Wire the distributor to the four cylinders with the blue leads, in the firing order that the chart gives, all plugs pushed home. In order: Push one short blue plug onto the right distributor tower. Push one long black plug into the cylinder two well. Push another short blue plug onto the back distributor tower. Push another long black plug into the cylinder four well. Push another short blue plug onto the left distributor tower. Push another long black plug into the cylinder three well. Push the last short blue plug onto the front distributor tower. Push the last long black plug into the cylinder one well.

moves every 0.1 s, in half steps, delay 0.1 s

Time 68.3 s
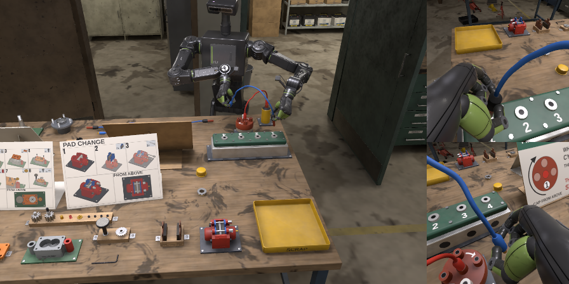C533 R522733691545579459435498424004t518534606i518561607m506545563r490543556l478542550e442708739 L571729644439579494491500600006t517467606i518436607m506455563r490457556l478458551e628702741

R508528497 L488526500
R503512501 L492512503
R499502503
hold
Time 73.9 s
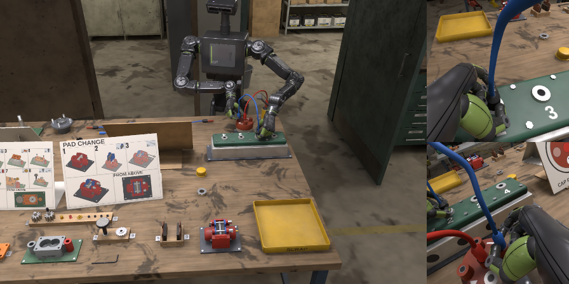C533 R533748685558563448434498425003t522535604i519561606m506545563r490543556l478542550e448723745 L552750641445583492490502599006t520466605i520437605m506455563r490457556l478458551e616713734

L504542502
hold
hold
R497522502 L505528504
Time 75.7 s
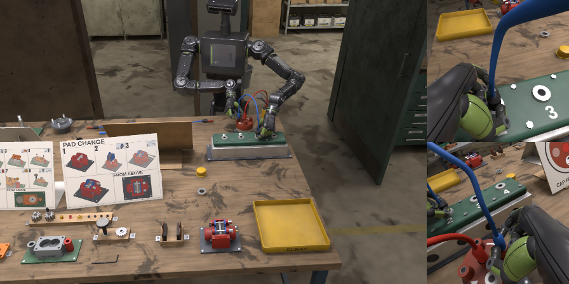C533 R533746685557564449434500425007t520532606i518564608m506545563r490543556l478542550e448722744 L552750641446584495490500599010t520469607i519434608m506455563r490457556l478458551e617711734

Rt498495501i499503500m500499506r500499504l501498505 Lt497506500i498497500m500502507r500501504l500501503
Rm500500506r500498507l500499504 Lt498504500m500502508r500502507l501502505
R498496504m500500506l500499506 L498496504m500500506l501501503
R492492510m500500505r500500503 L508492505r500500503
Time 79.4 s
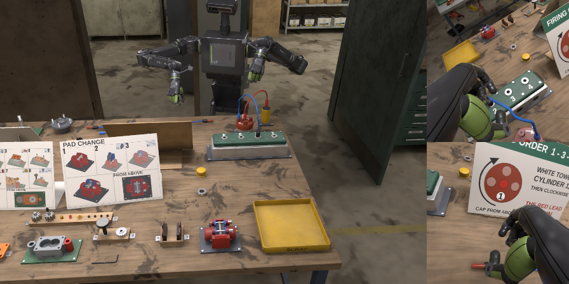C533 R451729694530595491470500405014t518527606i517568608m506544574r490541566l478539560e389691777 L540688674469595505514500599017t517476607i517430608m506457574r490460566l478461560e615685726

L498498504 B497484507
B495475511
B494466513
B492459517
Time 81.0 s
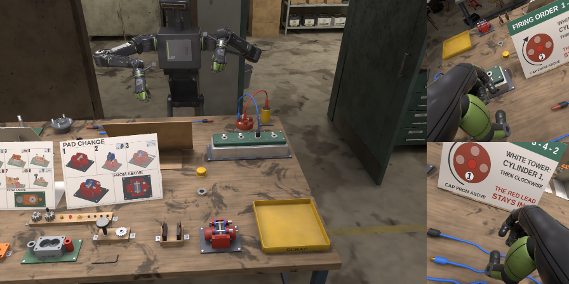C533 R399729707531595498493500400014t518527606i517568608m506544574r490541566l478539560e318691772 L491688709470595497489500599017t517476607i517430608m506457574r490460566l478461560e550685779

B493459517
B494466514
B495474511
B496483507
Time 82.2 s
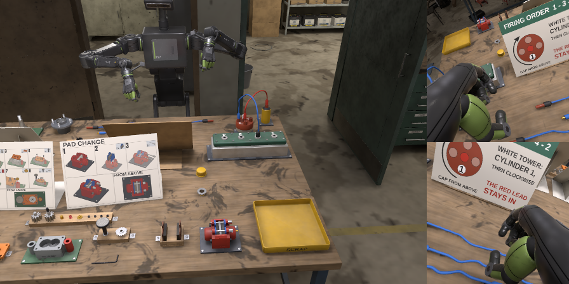C533 R387729708531595500499500400014t518527606i517568608m506544574r490541566l478539560e303691769 L478688715470595495484500599017t517476607i517430608m506457574r490460566l478461560e535685787

hold
R498498501t500499500i500501500 L498502501t500499500i500501500
R484504501500500507500t499497500i499503500 L488516500500500493500t500498499i500502499m500500499
R467512500498498516500 L473534499500502486500t501495498i501505498m500500498r500500498l501499498
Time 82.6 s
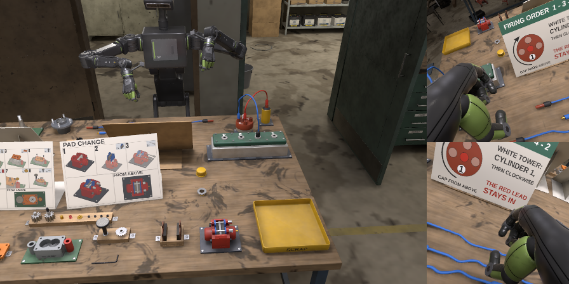C533 R386729708530595500499500400015t518526606i517568608m506544574r490541566l478539560e303691769 L478689715470595495484500599017t517476606i517431608m506457574r490460566l478461560e535685786

R446520497499498524500i500501500 L458556494503502479500t500499500i500501500m500500499r501500500l501500500
R430528495499498532500 L447572491503502472500m500500501
R425530494498498534500 L442580488504502469500r500500501l500500501
R425532494499496536500 L440584489504502469500
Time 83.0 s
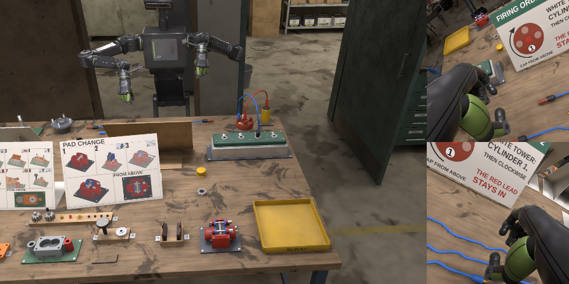C533 R371735707508600499501499400019t517524606i517570608m506544574r490541566l478539560e301690772 L468705713490600498485500599014t517474606i517432608m506457574r491460566l479461560e527688778

R425530494499496536500 L442584488504502469500
R426530496499498536500e490498511 L443584489504502469500
R428530496498498534500e494494506 L443582489502504470500
R428532496497496535500 L443580489502504470500e429520456
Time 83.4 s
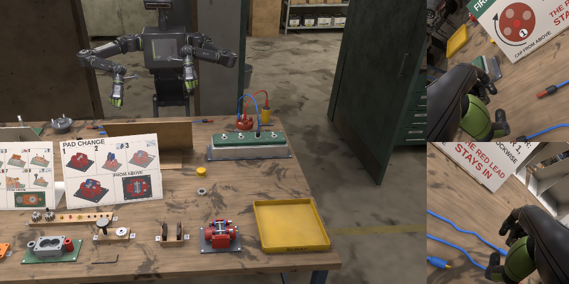C533 R353742705481598499503499400018t517524606i517570608m506544574r490541566l478539560e298689775 L456724710514599501488501599015t517474606i517432608m506457574r490460566l479461560e514693767

R426532496498496537500 L445580493504502469500e423520459
R426530496499498536500 L444576494501502468500e416518462
R427536497498498534500 L443580496502504470500e413526468
R427534495498498534500 L445572500502502470500e409524473
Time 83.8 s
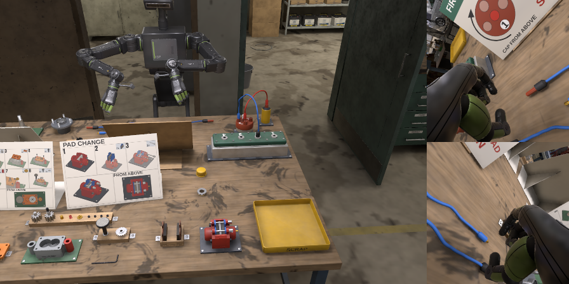C533 R336750703456590497505499400018t517524606i517570608m506544574r490541566l478539560e297690777 L444741708537593503490501599015t517474606i517432608m506457574r490460566l479461560e496698759

R427532495499496536500 L446568504502502470500e406524480
R431532497498496534500 L448568508502504470500e406526487
R441536498498498530500 L453564509503504475500
R454540499499498524500 L463560509501502480500
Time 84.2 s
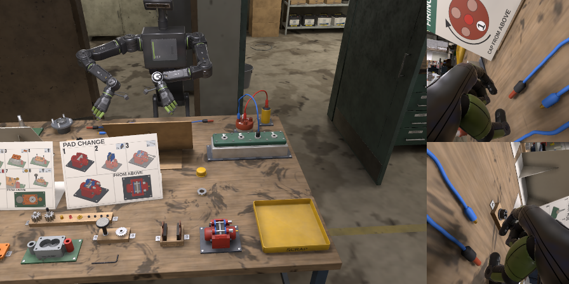C533 R321756702437578496507500400018t517524606i517570608m506544574r490541566l478539560e297693778 L434754708554584504492500600015t517474606i517432608m506457574r490460566l479461560e476703756

R471536500498498516500 L479546509501500487500
R486526500498498508500 L490532507
R497512502 L498516504499502498500
hold
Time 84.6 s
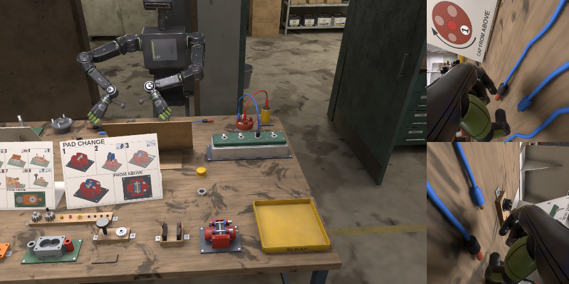C533 R315764701430571495508500400018t517524606i517570608m506544574r490541566l478539560e298696777 L429764710561579505492500600015t517474606i517432608m506457574r490460566l479461560e469708757

hold
hold
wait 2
R504496502 L504498502
L507498503
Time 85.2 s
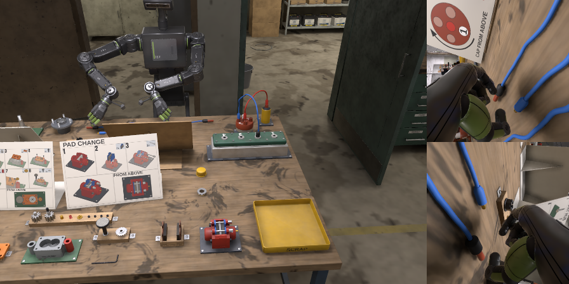C533 R315764701430571495508500400018t517524606i517570608m506544574r490541566l478539560e298696777 L429764710562579504493500600015t517474606i517432608m506457574r490460566l479461560e470708757

hold
R504496502
hold
hold
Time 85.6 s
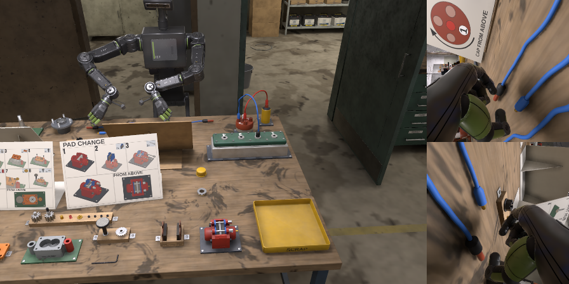C533 R315764701430571495508500400018t517524606i517570608m506544574r490541566l478539560e298696777 L430764710561579504493500600015t517474606i517432608m506457574r490460566l479461560e470708757

R502506506 L503510505
R504516509500502500500 L507522507
R506528513500504500500 L511536510
R506532513 L509542511500502500500
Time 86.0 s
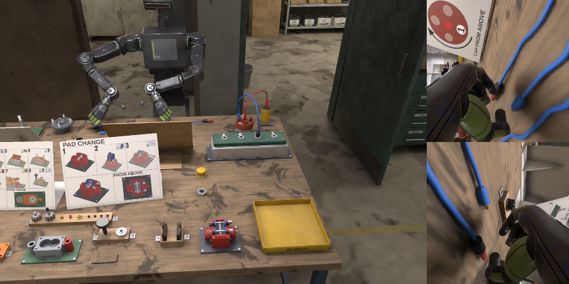C533 R316767702430571496506500400018t517524606i517570608m506544574r490541566l478539560e298698777 L431769711562579504493500600015t517474606i517432608m506457574r490460566l479461560e471710758

R503534512 L508542509
R502528511498502501500 L504536507e497512507
R502520506 L503524505
R504512502 L501512502
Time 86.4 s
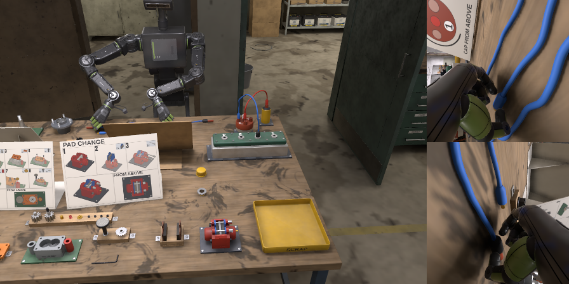C533 R316774704429571496505500400018t517524606i517570608m506544574r490541566l478539560e300701776 L432776712562579504494500600015t516474606i517432608m506457574r490460566l479461560e470714759

R503506501 L502510503t501500500
hold
hold
Lt502500500
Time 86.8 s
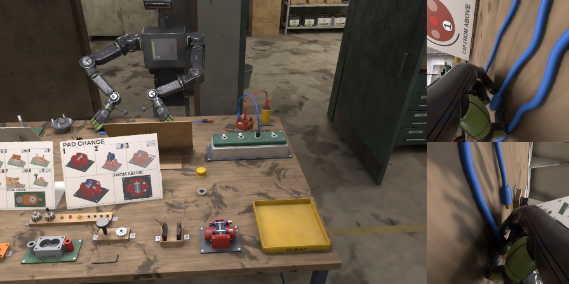C533 R316775704429571496505499400018t516524606i517570608m506544574r490541566l478539560e300701775 L432777712562579504493500600015t516474606i517432607m506457574r490460566l479461560e470714759

hold
R502502503t501500500i500501500m499499501 Li500499501
Rt501505500i500495500 Lt502495500i501504501
hold
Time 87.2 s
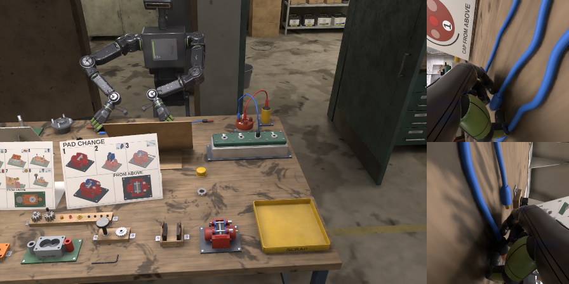C533 R316775704430571496505499400018t517524606i517570608m506543574r490541566l478539560e300701775 L432777712561579504493500600015t516474606i517432607m506457574r490460566l479461560e470714759

hold
Ri501495500m501501500 Li501505500
Rt500497500i501495500 Lt501499500
Ri501495500 L503510505t501501499i500505500
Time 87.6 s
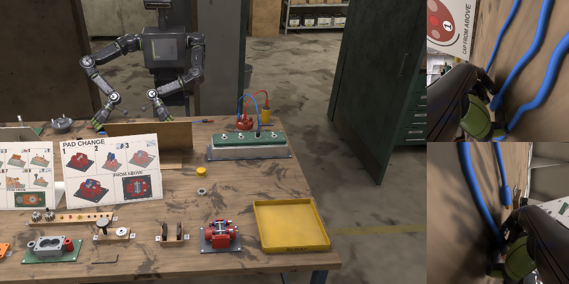C533 R316775704430571496505499400011t517528606i518565608m506543574r490541566l478539560e300701775 L432777711561579504494501600012t516473607i517435607m506457574r490460566l479461560e470714759

Ri500495500 Li500505500
Ri500495500
Ri501495500
Ri501495500 Li501504500
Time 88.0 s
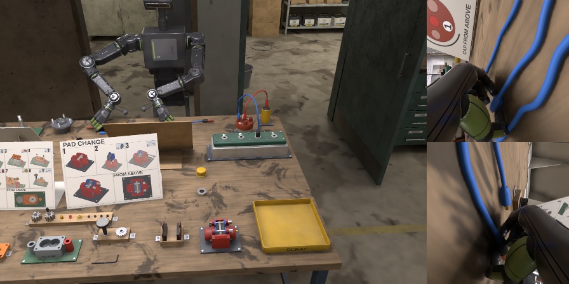C533 R316774703430571496505499400013t517525606i518561608m507544574r490541566l478539560e300701775 L432777711561579503494501600012t516474606i518437607m506457574r490460566l479461560e470714759

Ri501495500 Li501504501
Rt500501500i500499500 Li500500501
Rt501507498i501495497m500500499r500500499l501500499 Lt502494499i501504499m500500499r500500499l500500499
Rt501512496i502490494m500500497r500500497l501500497 Lt503489497i502509496m500500497r500500497l500500497
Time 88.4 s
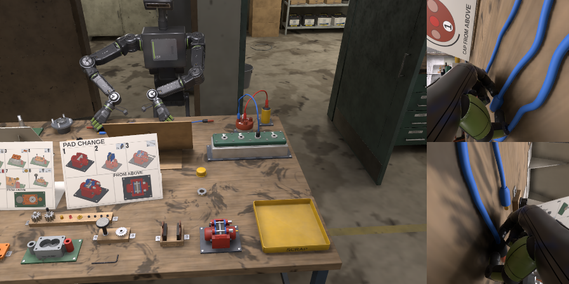C533 R316774703430571496505499400010t517526606i518559608m507544574r490541565l479539560e300701775 L432777711561579503494501600011t516473606i518438607m506457574r490460566l479461559e470714759

Rt501514495i503486492 Lt503485494i503513493l501500497
Rm500500497r500500497l501500497 Lt503486494i502511495m500500497r500500497
Rt501512495i503484492m500500497r500500497l501500497 Lt503486495i501511496m500500497r500500497l501499498
Rm500500497 Lm500500497r500500497l500500498
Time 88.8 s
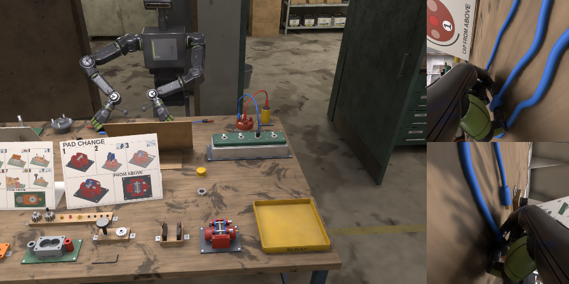C533 R316774704429571496505499400006t518530606i518560608m507544570r490540562l479539556e300701776 L432777712561579504494501600005t516469606i520442605m506457570r490460563l479461556e470714759

Rm500500497r500500497l500500498 Lt503486493i501513494m500500497r500500497l500500498
Lt504486493m500500497r500500497l500500498
R502498503503500498500i502483491m500500497r500501497l500501498 L502504503502500503500m500500497l500499498
R502484503503500493500 L495496508505502508500m500500497r500499498l500499498
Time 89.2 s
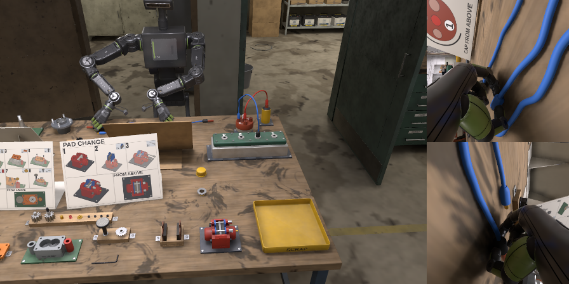C533 R316774704430571496505500400006t518531606i519560609m507544566r491541558l479539553e300701776 L433775711561580503493502600003t517467606i525443606m506457566r490460559l479460553e471713759

R503464501500500486500m500500497l500501498 L495478510506504513500
R507446500499502477500t500506496i501487493r499501499 L499456510504504521500i495511494m500499498r500499498l500499499
R513436501500502471500t500502498i500491495m500501498r499501499l500501499 L503442512502504529500t503490494i494510495l500499499
R516436502501502468500i499490494 L506444517502504532500t503492496i494509496m500499499r499499499
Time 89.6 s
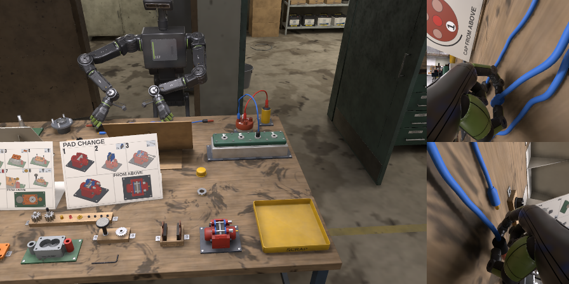C533 R318765704442581497504500400006t517531607i521560609m507544563r490542557l479541551e295696781 L431768713547588503496498600002t516466606i524442608m506456563r490459557l478459552e480710758

R519440500500502467500r500501499l500501499 L508448519503504534500t503494496i496509495r499499499l500499499e565478505
R522444498499502465500 L505450516504504536500t502492495i499512493r500498499e563482509
R521444496501504464500 L501450516502504537500t501496497i500509495
R524444496501504464500 L499450517502504537500t500496497
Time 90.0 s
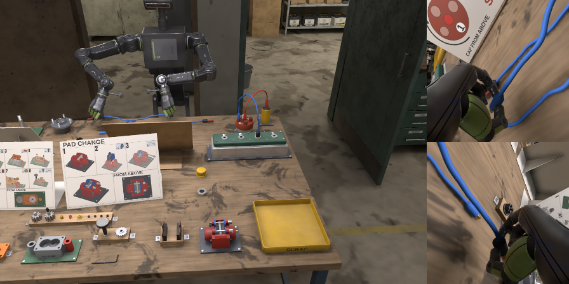C533 R323754703465594498503499400007t518530607i518560609m507545563r490543556l478542551e291690786 L431758716523597504500496600004t517467607i518441608m506455563r490457556l478458551e494707761

R528444499499502462500 L498450518502506537500
R529444498499502462500 L496452519504504536500t499495497
R529444498499502465500e493484512 L494452520504504536500
R532446498499502465500e495482508 L492450517502504537500t499495497
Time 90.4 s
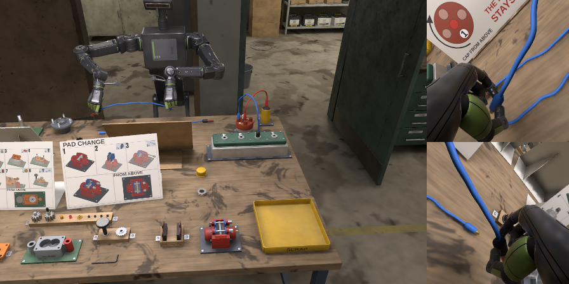C533 R330742702492600498501498400007t518530607i518560609m507545563r490543556l478542551e289687790 L429748720496600505504495600005t517468607i518441608m506455563r490457556l478458551e505707766

R533448500501504464500 L491450515501504535500t499495497
R535448499501504464500 L488452518502504537500
R538448499501502464500 L486452519502504537500
R538448499499502465500 L488452518501504535500
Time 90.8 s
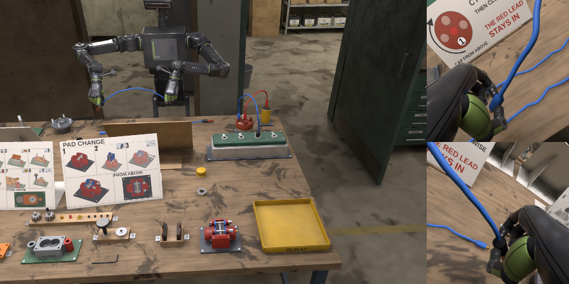C533 R338731702519598498499498400007t518530607i518560609m507545563r490543556l478542551e288685792 L425737723470595507509496600004t516468607i518441608m506455563r490457556l478458551e512708770

R539448498499502465500 L485452517502506537500
R540450500501502464500 L482452516504506536500
R542450502501502464500 L481452515504504536500e516504514
R545450504501502464500 L480450513502504537500
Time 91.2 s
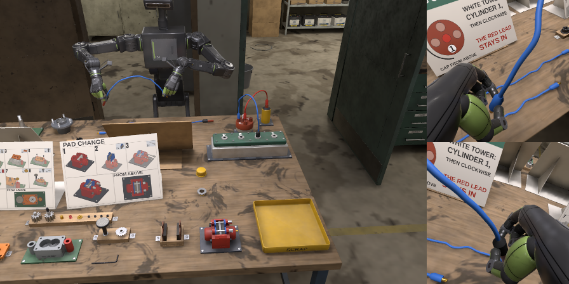C533 R347721702541591498497499400007t518530607i518560609m507545563r490543556l478542551e287684793 L420728726449585510513496599004t516468607i518441608m506455563r490457556l478458551e517710774

R547450506499502465500t498503497 L477450512502504537500t499494496
R548450505499502465500 L475450514502504537500t499495497
R543458503501502468500 L479456511502504532500
R533468503501502476500 L485466510502504525500
